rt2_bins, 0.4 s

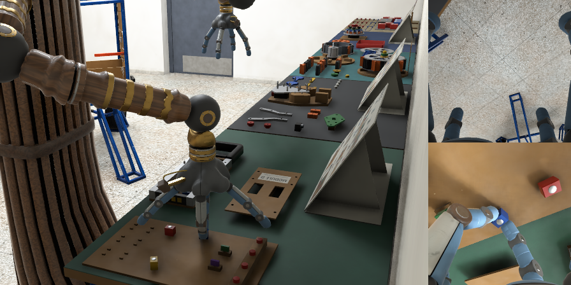R 620 -379 27, 0 0 -100, -29 96 0, 13, tips 0 -16 179, 146 0 157, 0 17 180, -146 0 158. L 249 868 216, 0 0 -100, 0 -100 0, 195, tips 0 110 179, 110 0 179, 0 -110 179, -110 0 179. Base. Camera 1000 -1324 619, -33 88 -35, 94 35 -1

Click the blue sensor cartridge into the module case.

0 128 128 129 128 128 128 255 128 138 122 119 128 135 128 113 119 136 128 135 128 128 128 128 128 128 0 128 128 128 128 128 128 128 128 128 128 128 128 128 128 128
